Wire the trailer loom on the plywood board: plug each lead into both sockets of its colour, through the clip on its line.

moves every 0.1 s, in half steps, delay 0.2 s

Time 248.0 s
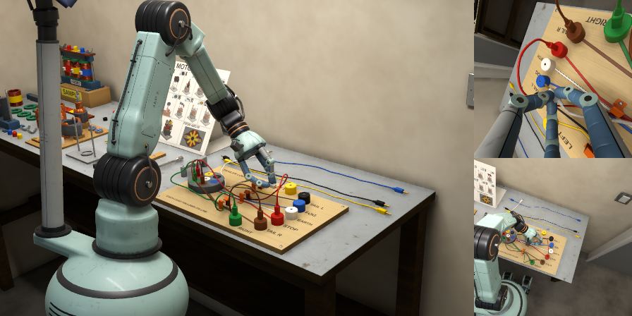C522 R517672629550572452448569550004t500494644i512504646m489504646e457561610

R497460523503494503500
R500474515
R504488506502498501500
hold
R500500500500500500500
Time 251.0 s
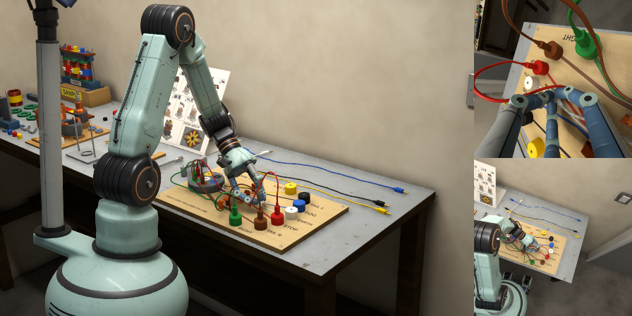C522 R509682620546568443457573552004t500494644i512504646m489504646e459564617

R488502536493494495500
R489512521495496496500
R492514510497498497500
R497510503
R500504500
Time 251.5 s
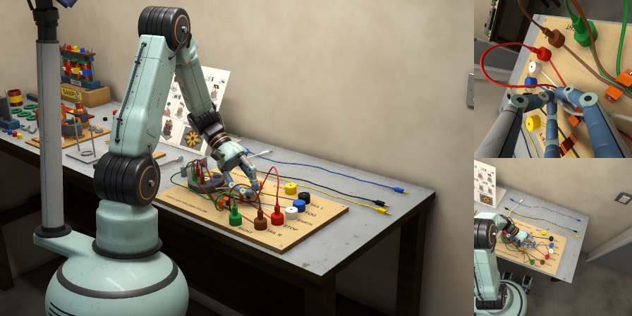C522 R506681630555562444456578544004t500494644i512504646m489504646e457567623

hold
hold
R498482510504500502500
R496462520507500503500
R502442533509502506500
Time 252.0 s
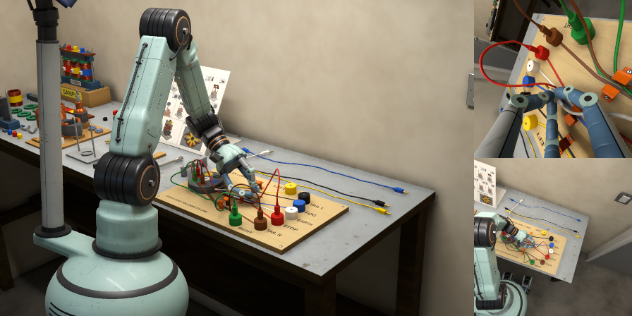C522 R506680631555563444456578544004t500494644i512504646m489504646e456567622

R509426547510504508500
R518410557511506509500
R526400564511506509500
R529404577511506511500
R530412592509508510500
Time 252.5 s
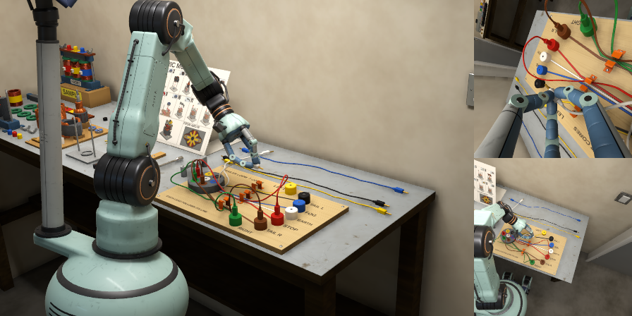C522 R508662642548571449453571553004t500494644i512504646m489504646e453561614

R526432606506510507500
R520454616505514504500
R502488613504516502500
R480520602502518501500
R463560571500520500500
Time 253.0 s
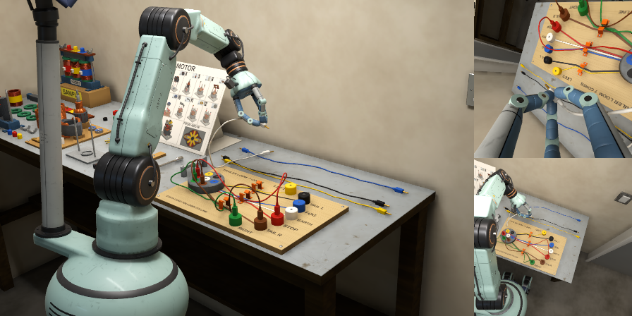C522 R514643670537578450453562563004t500494644i512504646m489504646e457567622

R456588534497522497500
R463598491494520493500
R474592457490512492500
R489572431489502491500
R502550416489492491500
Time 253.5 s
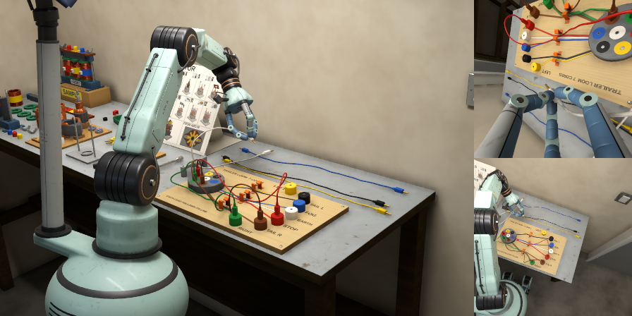C522 R504662679530575441467566568004t500494644i512504646m489504646e460582639

R510534407490484492500
R514524402491480494500
R515520398493478497500
R515520400493480497500
R511522403494480500500
